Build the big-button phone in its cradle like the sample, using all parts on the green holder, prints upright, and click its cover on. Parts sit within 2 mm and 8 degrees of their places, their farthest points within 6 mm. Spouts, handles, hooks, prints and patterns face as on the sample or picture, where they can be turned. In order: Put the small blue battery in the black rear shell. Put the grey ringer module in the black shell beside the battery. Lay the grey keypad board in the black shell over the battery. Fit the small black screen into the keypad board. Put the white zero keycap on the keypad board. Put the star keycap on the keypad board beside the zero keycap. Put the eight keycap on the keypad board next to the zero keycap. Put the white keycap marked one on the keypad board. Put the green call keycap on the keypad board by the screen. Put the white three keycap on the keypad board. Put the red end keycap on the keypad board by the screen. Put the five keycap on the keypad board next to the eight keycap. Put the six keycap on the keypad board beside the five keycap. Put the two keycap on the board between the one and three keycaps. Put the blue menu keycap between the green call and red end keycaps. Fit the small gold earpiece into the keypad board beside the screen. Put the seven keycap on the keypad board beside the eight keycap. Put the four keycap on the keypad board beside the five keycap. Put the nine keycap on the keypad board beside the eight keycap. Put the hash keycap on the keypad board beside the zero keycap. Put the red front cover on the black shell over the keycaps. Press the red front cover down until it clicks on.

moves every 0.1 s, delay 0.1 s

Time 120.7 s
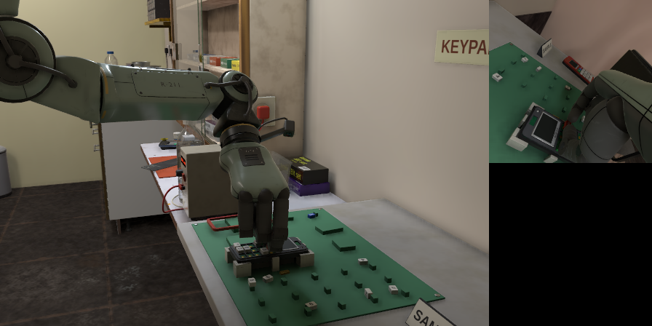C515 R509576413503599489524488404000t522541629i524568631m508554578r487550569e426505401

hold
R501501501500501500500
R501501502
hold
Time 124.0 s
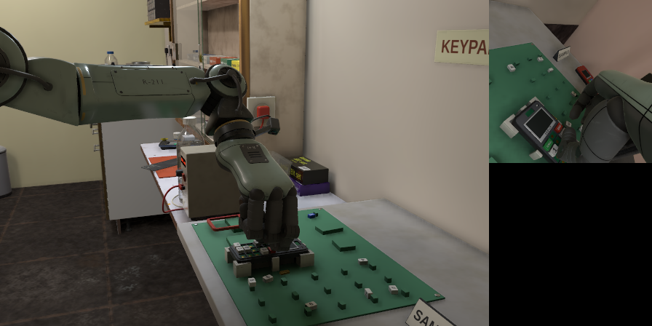C515 R508575410497599489551492415007t522537629i524574630m508552589r487548579e419506396

R498501494500482504500
R498500494500482503500
R498500493500483502500
R498500494500483502500
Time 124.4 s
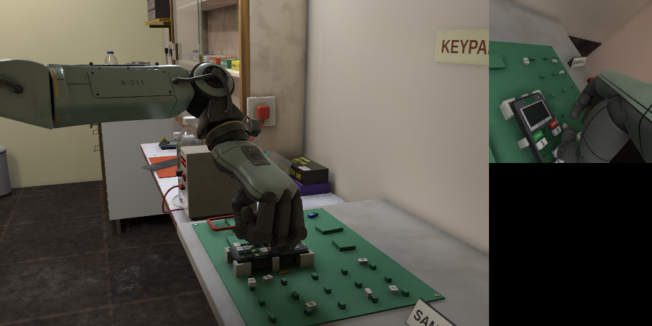C515 R507575408494599488573496431007t522537629i524574630m508552589r487548579e412507392

R498500494500483502500
R499500494501483502500
R498500494501483502500
R498500494501483502500
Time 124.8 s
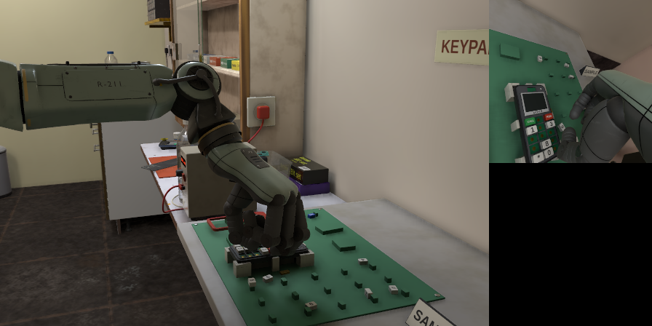C515 R507575405494599487588499453007t522537629i524574630m508552589r487548579e405506388

R498501493501482502500
R498500493502482502500
R498500494502483502500
R498500494502483502500
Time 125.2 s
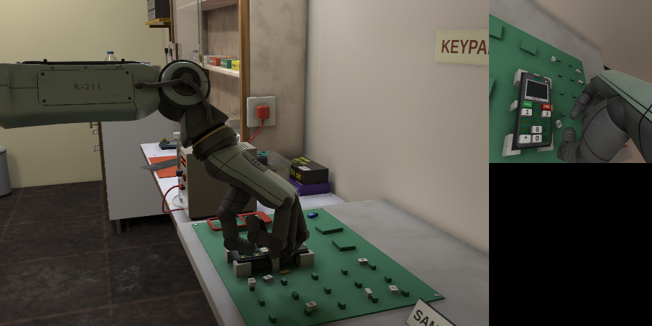C515 R506575402494599487598503478007t522537629i524574630m508552589r487548579e398506387

R498500493503483502500
R498499493503483502500
R498500493503483502500
R498500493503482502500
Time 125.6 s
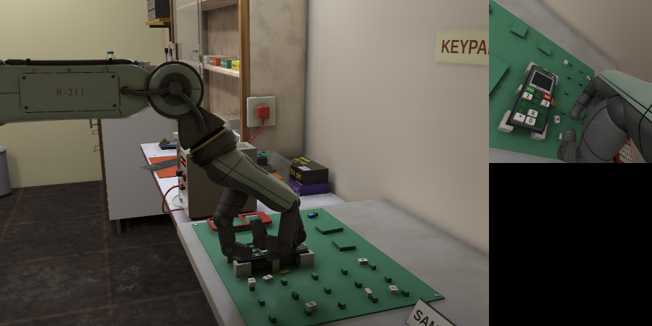C515 R505575399493599489600507505007t522537629i524574630m508552589r487548579e394505388

R498500494503482503500
R499501494503483504500
R499502493503483503500
R500503494503486503500
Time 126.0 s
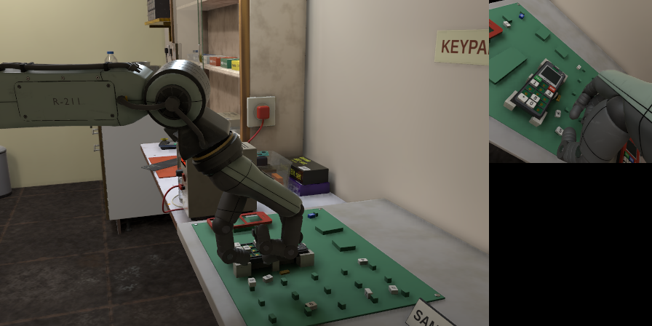C515 R504575397492599492594510531007t522537629i524574630m508552589r487548579e396506391

R500505496503490503500
R500504498502495502500
hold
R499500500500500500500
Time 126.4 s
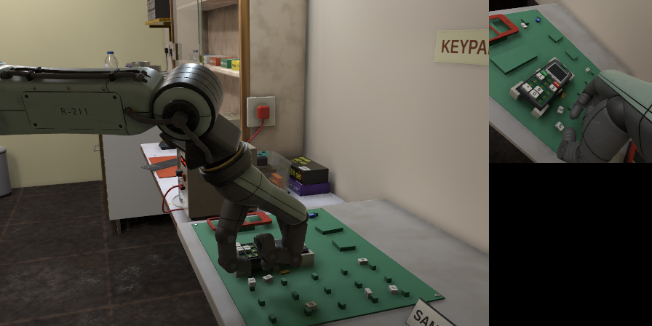C515 R504577395489599495589512543007t522537629i524574630m508552589r487548579e400506392

hold
hold
R499502502
R498505503
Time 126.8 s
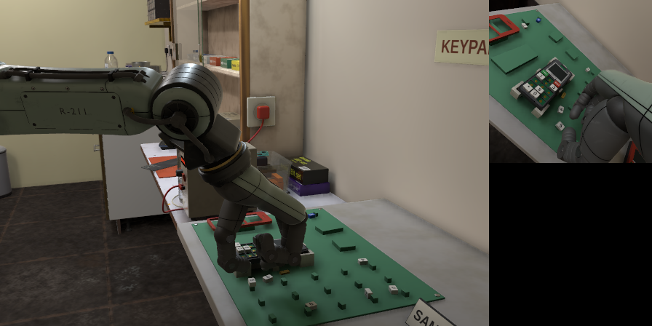C515 R504577395489599495589512543007t522537629i524574630m508552589r487548579e400506392

R498509503
R498510502
R499509501
R500508500
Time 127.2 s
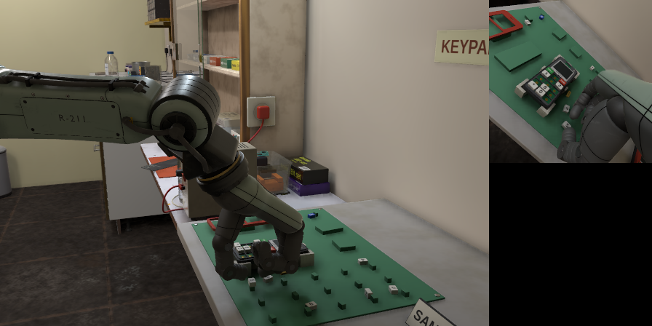C515 R503580396489599495589512543007t522537629i524574630m508552589r487548579e400506392

R500505500
hold
hold
Rt500503500i501497500
Rt500505500i501495500
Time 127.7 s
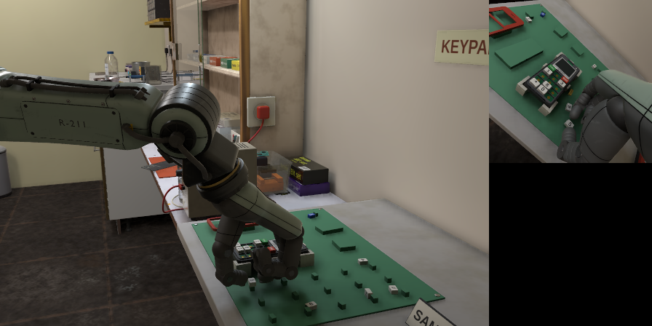C515 R503582396489599495589512543007t522538629i524574630m508552589r487548579e400506392

hold
Rt500503500i500495500
Rt500503500i500495500
Rt500503500i500495500
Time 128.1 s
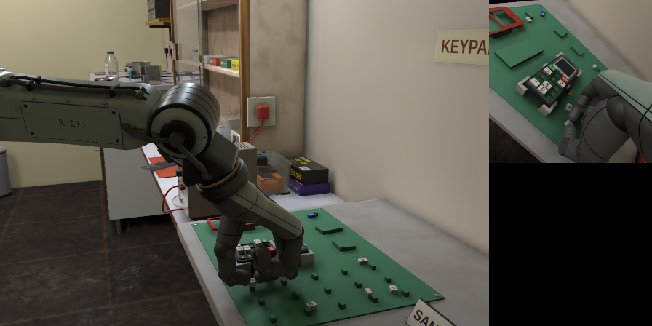C515 R503582396489599495589512543000t522542629i525568631m508552589r487548579e400506392

Rt500504500i501495500
Rt500500499i500499499
Rt501503497i501497497m500500497r500500497
Rm500500496r500500496
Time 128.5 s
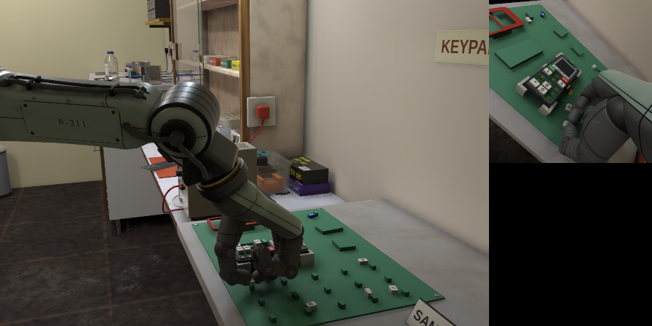C515 R503582396489599495589512543000t522543629i525566631m508553589r487548579e400506392

R500499500t501504498i501496498
R500498500t500504499m500500496r500500497
R500496500m500500496r500500497
R500495500m500500496r500500497
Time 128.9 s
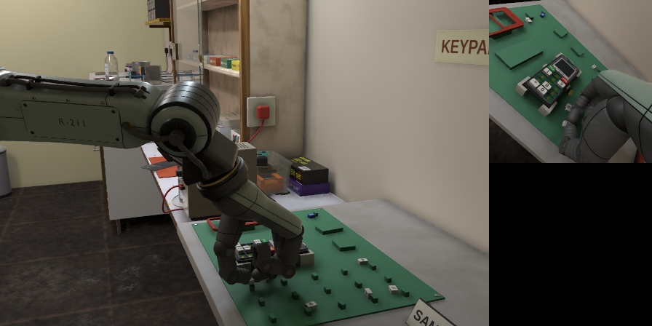C515 R503581396489599495589512543000t523543629i525566631m508553584r487549574e400506392

R501494500m500500496r500501497
R500495500
R500497500m500501497r500501498
hold
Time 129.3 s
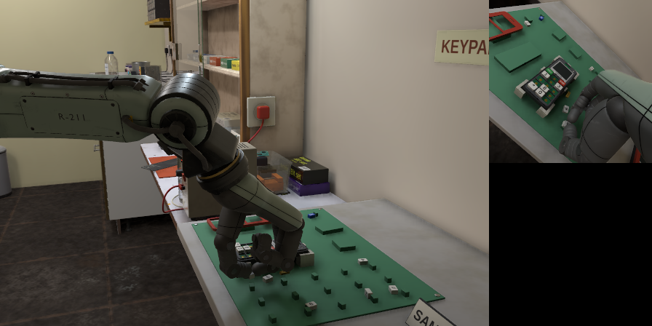C515 R503579396489599495589512543000t522543629i525566631m508553579r487549571e400506392

Rr500501498
hold
hold
R501495501502501501500
R501491504503502502500
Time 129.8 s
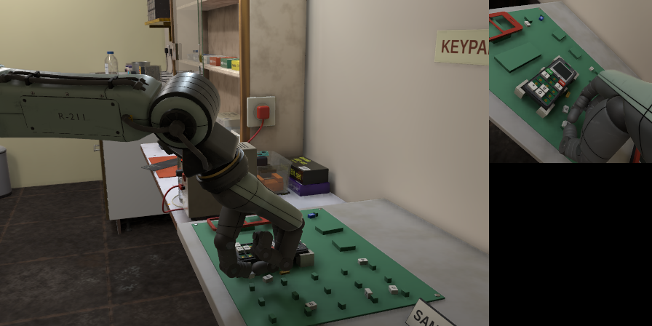C515 R503579397489599495589512543000t522543629i525566631m508554578r487551569e400506392

R501489510503504502500
R501489517503507501500
R502492524501510500500
R502496529500511500500
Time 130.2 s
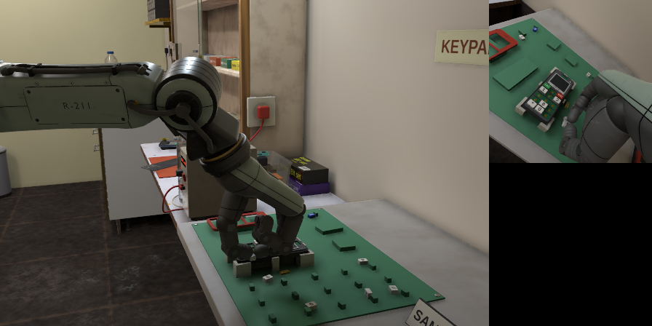C515 R504574402487599500593512536000t522543629i525566631m508554578r487551569e400506391

R503499528499511500500
R502502524497509499500
R501505515496505499500
R500507507497502499500
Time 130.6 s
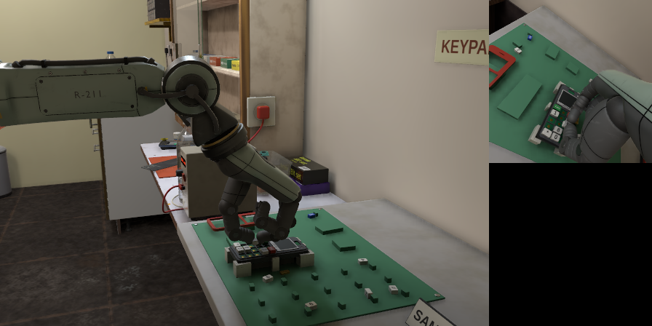C515 R504574414487599498597513522000t522543629i525566631m508554578r487551569e399506389

R501505502498501499500
hold
hold
R499501499502501496500
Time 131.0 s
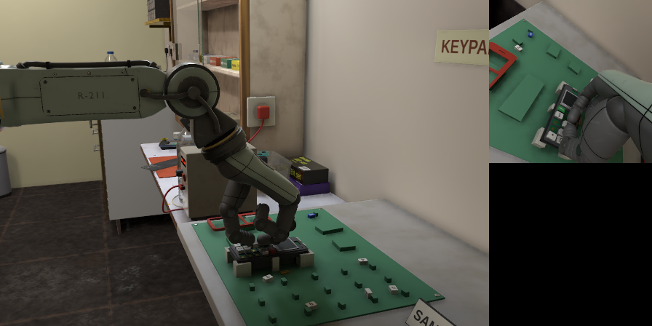C515 R505576414488599496597512520000t522543629i525566631m508554578r487551569e399506388

R498502499504501492500
R498502500503501494500
R499502500
R500502500
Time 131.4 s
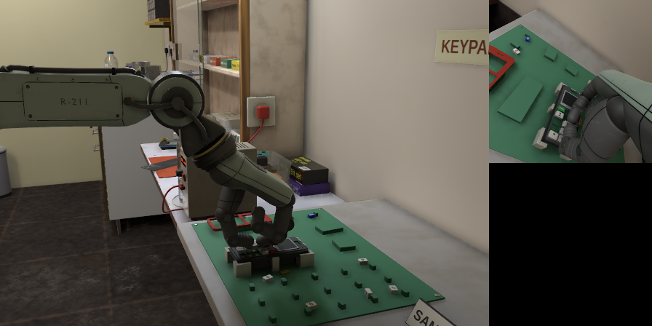C515 R505577414496600500598504519000t522543629i525566631m508554578r487551569e395505387

Ri500497499
Rt500501500i500499500
Rt500499500i500501500
hold
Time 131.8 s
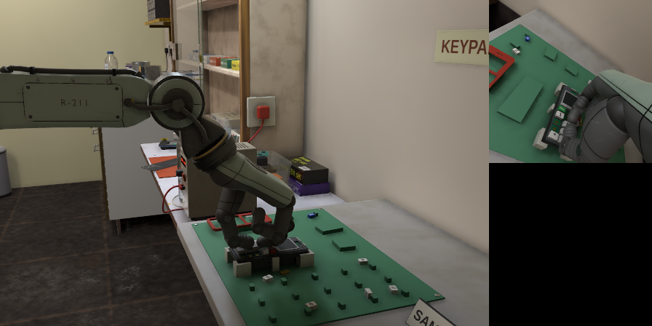C515 R505577414496600500598504519000t522543629i525566631m508554578r487551569e395505387

Rt500498500i500502500
Ri500502500
Rt500496500i499504500
Rt500495500i499505500
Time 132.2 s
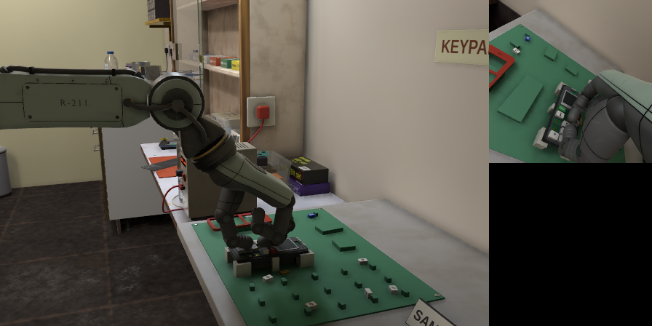C515 R505577414496600500598504519000t522542629i525568630m508554578r487551569e395505387

Rt500495500i499505500
Ri500502500
Rt501500500
R500499500t500501500
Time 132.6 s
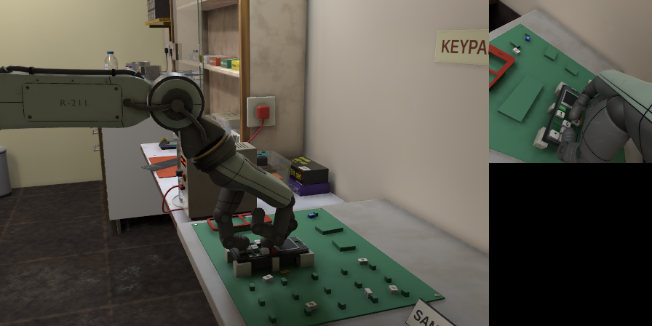C515 R504577414496600500598504519008t522536629i524572630m508554578r487551569e395505387

R500497500
R500495500t500502500i500501500m500499504r500499504
R500494500t500502500m500500507r500499506
Rt500502500m500499508r500498507
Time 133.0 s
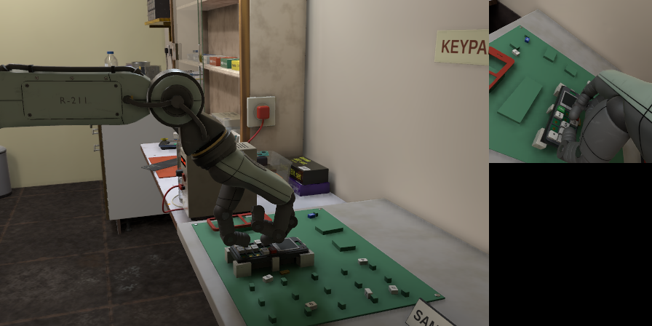C515 R504576414496600500598504519006t523538629i524573630m508553580r487550571e395505387

Rm500500507r500499506
Rr500499504
Rm500500503r500500503
R500499500501499500500t500498500i499502500
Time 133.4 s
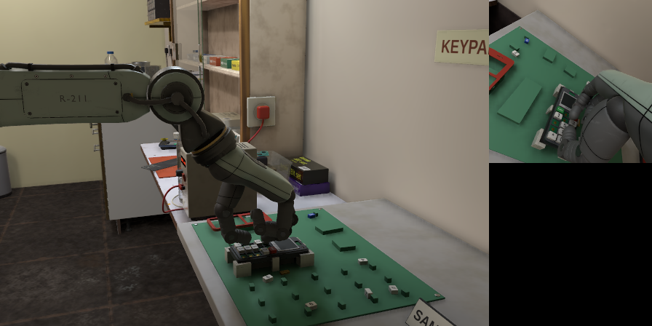C515 R504575414496600500598504519005t523539629i524573630m508553588r487548578e394505387

R502497496506498501500
R504496490510496503500
R507497482509492504500
R509500477506489503500
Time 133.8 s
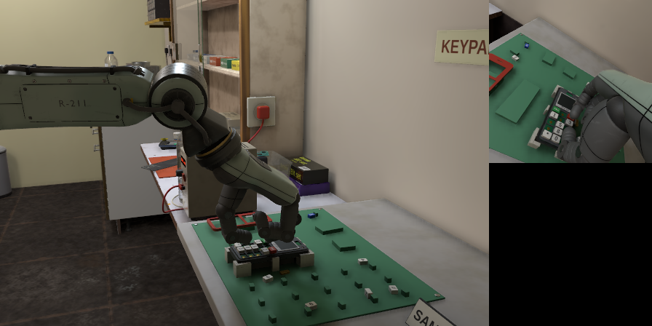C515 R505574412493599509597505524007t522538629i524575630m508552589r487548580e395506389

R510503476501488501500
R509507479495488500500
R505509486491491498500
R502509494489495496500
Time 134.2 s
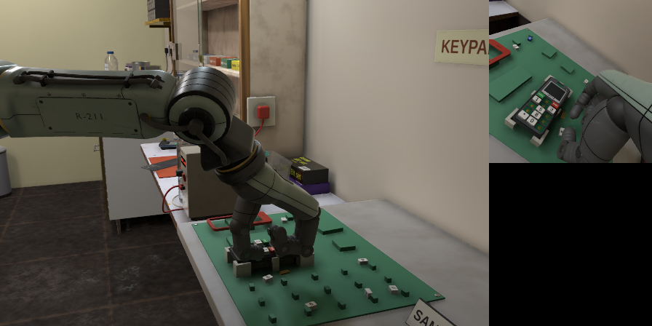C515 R509576402490599506591507541007t522537629i524575630m508552589r487548580e404506391

R500506499492498496500
hold
hold
hold
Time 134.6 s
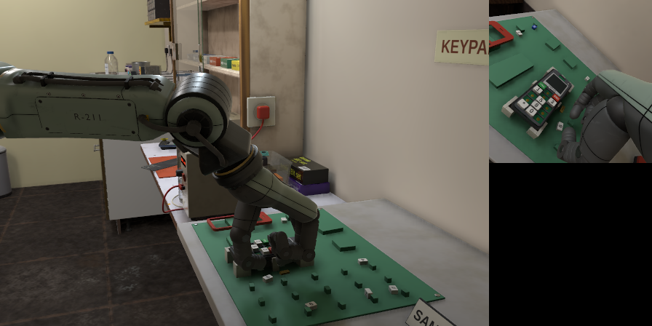C515 R510578401494600497590507543007t522537629i524575630m508552589r487548580e403506391

R499502502
R498505504
R498509503
R498510502
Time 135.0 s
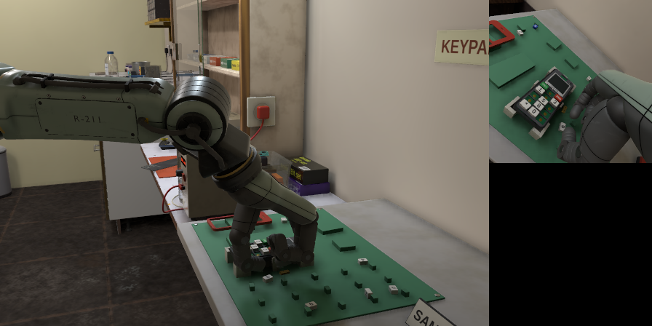C515 R509580402494600497590507543007t522537629i524575630m508552589r487548580e403506391

R499510501
R500508500
hold
R500501500
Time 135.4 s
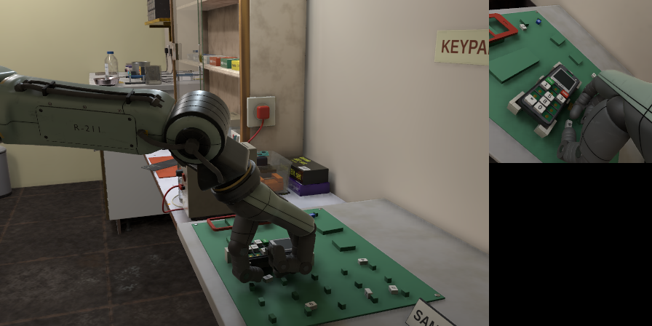C515 R509584402494600497590507543007t522537629i524575630m508552589r487548580e403506391

R500500500t500503500i500499500
Rt500506500i501495500
hold
Ri501495500
Rt500502500i500495500
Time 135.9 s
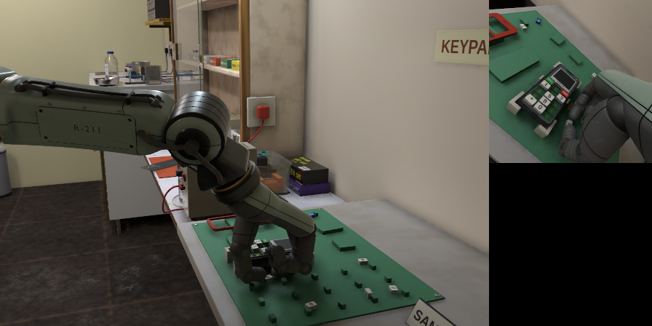C515 R509584402494600497590507543000t522542629i524571630m508552589r487548580e403506391

Rt500498500i499500500
Rt500500498i500499499m500500499r500500499
Rt500502497i500498498m500499496r500500496
Rt500504498i501496498
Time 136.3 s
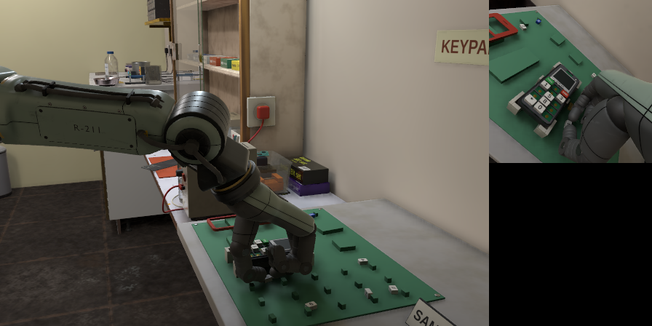C515 R509584402494600497590507543000t522542629i524569630m508552589r487548579e403506391

R500499500i501496499m500500496r500500496
R500497500m500500496r500500497
R500495500m500500496r500500497
R500494500m500500496r500501497
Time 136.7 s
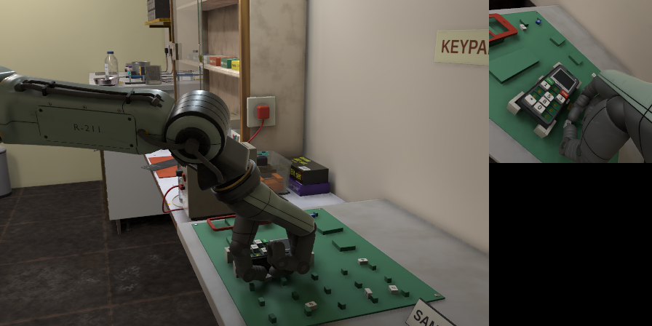C515 R509583402494600497590507543000t522542628i525569631m508552584r487548574e403506391

R500495500m500500497r500501497
R500496500
Rm500501498r500501498
hold
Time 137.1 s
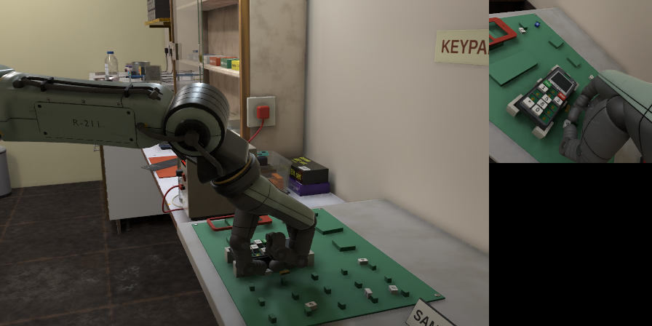C515 R509581402494600497590507543000t522542628i525569631m508552580r487549571e403506391

hold
R500495501498502500500
R500490502497506499500
R499489503496511499500
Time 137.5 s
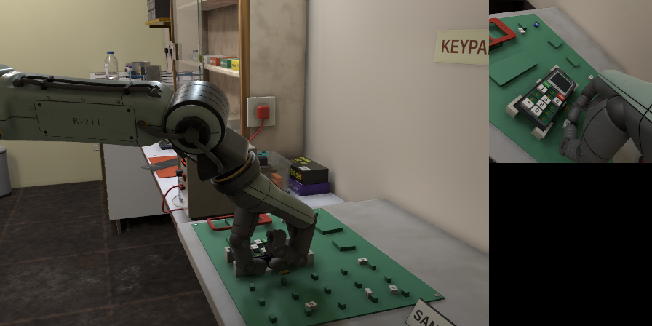C515 R509580402494600496591507542000t522542628i525569631m508553578r487550569e402506391

R498490503497515499500
R497492504497517499500
R498494504497517499500
R499496504497517499500
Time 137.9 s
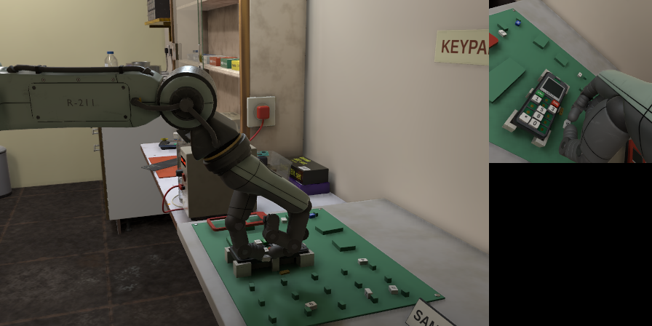C515 R508576403494600492597507521000t522542628i525569631m508553578r487550569e398506390

R499497503497517500500
R499498503498517500500
R498498504498518500500
R498499504498518500500
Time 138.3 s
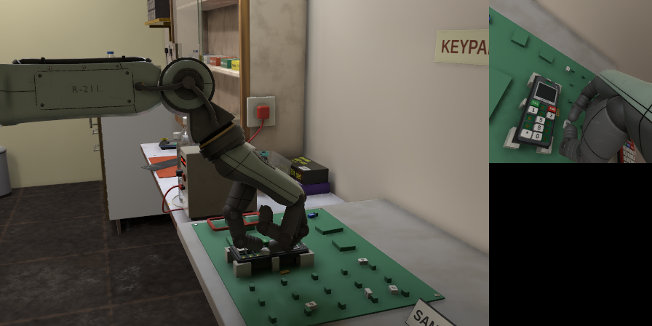C515 R508574405493599490600507495000t522542628i525569631m508553578r487550569e398506388

R499500503499518500500
R499500503499517500500
R499500503499517500500
R499500503500518500500
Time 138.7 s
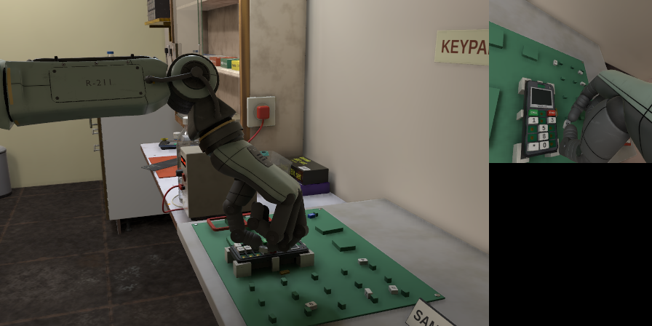C515 R507574406490599490595506468000t522542628i525569631m508553578r487550569e402506387

R499500503500518500500t501503499r500501500
R498500503500517500500
R498500503501517499500
R498500502501518499500
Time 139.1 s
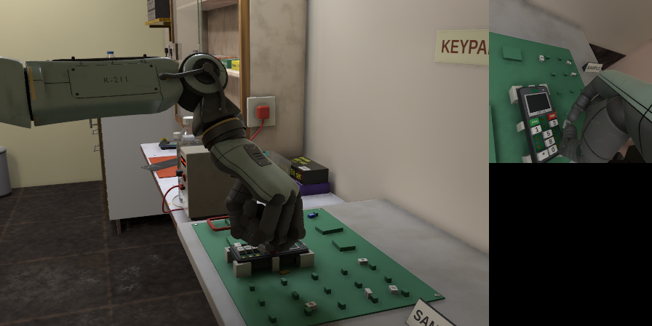C515 R506574407489599493583505444000t522542628i525568631m508553578r487551569e407507389

R498500502501518499500
R499499503502517499500
R498500503502517498500
R498500503502517498500
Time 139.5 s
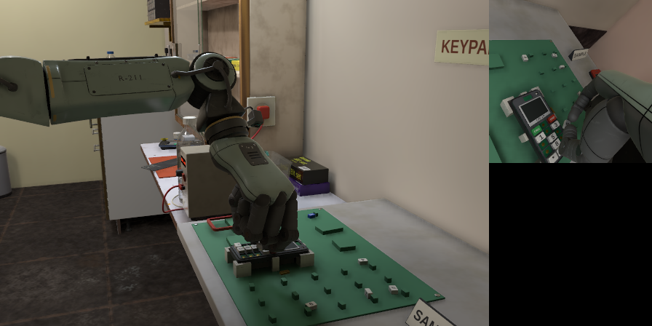C515 R505574409490599499565505424000t522542629i525568631m508553578r487551569e411507391

R498500503501517498500
R497500502501518497500
R498500503502518496500
R497501503502517496500
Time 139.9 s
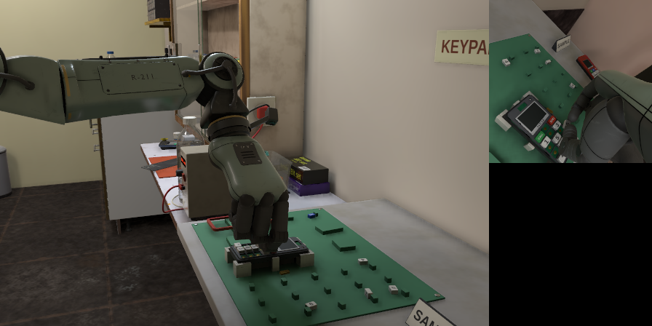C515 R504574410495600503542505409000t522542629i525568631m508553578r487551569e415506393

R497502503501516497500
R498505502500512497500
R499507501500507496500
R499505500501504498500
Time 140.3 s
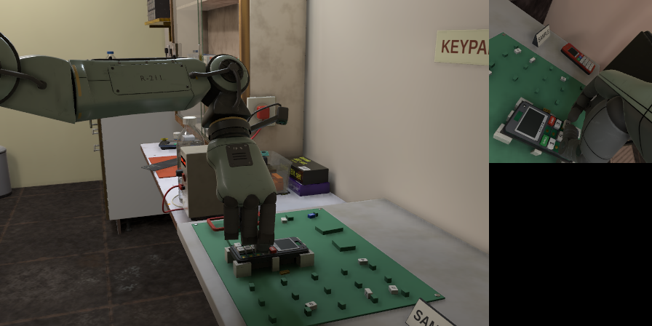C515 R503575411502600505520505402000t522542629i525568631m508553578r487551569e418506395

hold
R500500500500500500500
hold
hold
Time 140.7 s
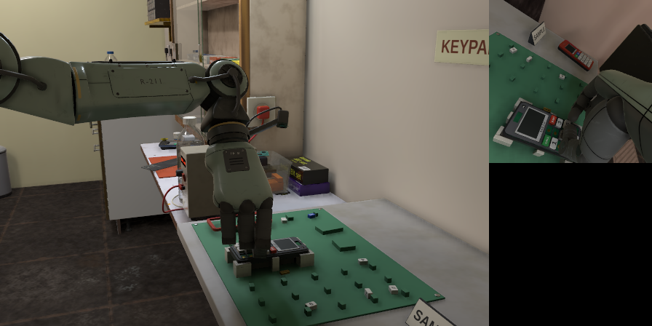C515 R503576412504600506517505402000t522542629i525568631m508553578r487551569e418506395

R501501500499498502500
R501501499498497503500
R500502500
R500502500
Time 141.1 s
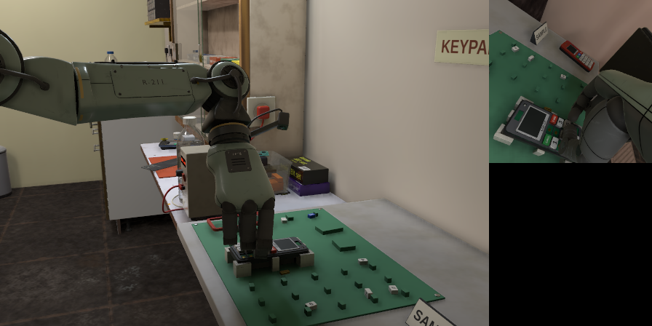C515 R503577411502600504519504402000t522542629i525568631m508553578r487551569e419506396

R500501500
Rt501503499
Rt500501500i500499500
Rt500499500i500501500
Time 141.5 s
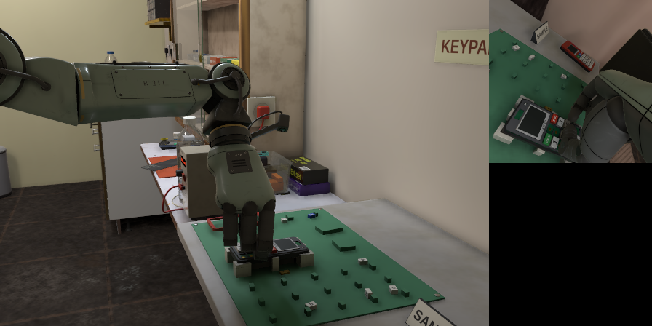C515 R503577411501600504519504402000t522542629i525568631m508553578r487551569e419506396

hold
Rt500498500i500502500
Rt500496500i499505500m500499505r500498504
Rm500499506r500498505
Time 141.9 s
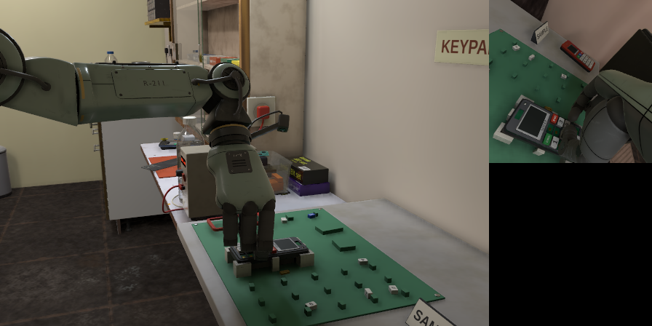C515 R503577411501600504519504402001t522541629i525569631m508553578r487551569e419506396

hold
Rr500500502
R500499500
R500497500
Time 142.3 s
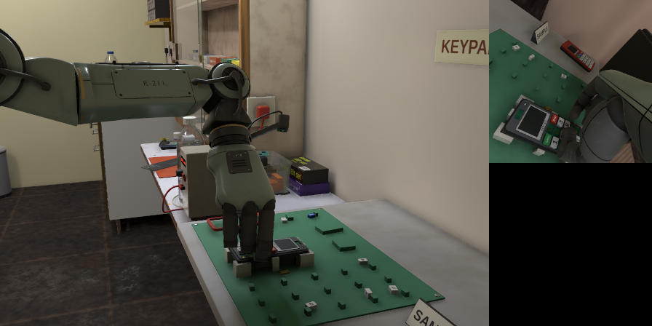C515 R503577411501600504519504402006t522538629i524574631m508552584r487549575e419506396

R500495500t500501500m500500502r500499502
R500494500m500500504r500499503
R500496500r500499504
Rm499501503
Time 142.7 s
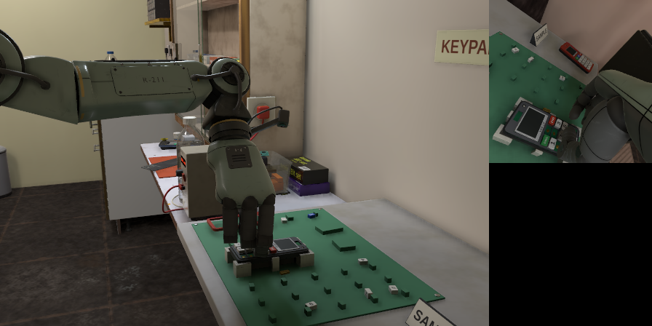C515 R503575411502600504519504402006t522538629i524574631m508552587r487548577e419506396

hold
hold
R501497504t500499500i500502500m500500501
R503495510
R505497519499499500500
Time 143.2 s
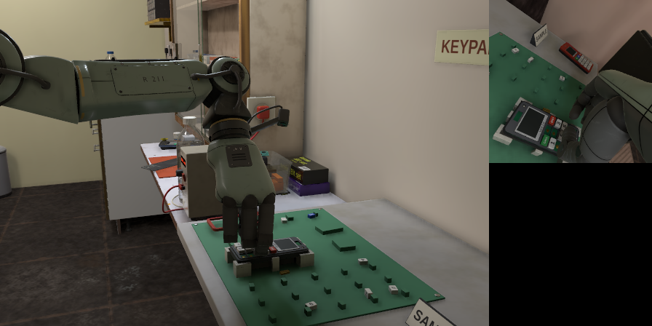C515 R504575412501600504519504402006t522538629i524575631m508553589r487548579e419506396

R508499528
R511500537499500501500r500500501
R512500543498500501500
R513500547498499500500
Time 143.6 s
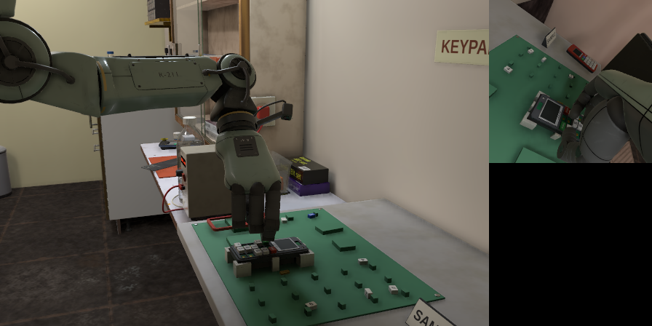C515 R507574424501600502520502402008t522538629i524576631m508553590r487548579e426505402

R514499548499499500500
R513499547499499501500
R512500545499499501500
R511504538499499500500
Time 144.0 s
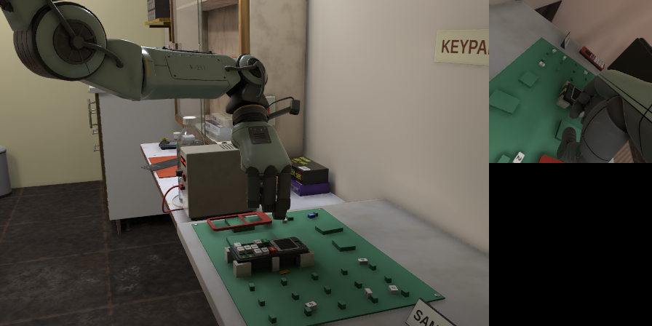C515 R512574444501600499521499402008t522537629i524576631m508553590r487548580e439499417

R509507529
R505510518500500500500
R502510509
R500506503
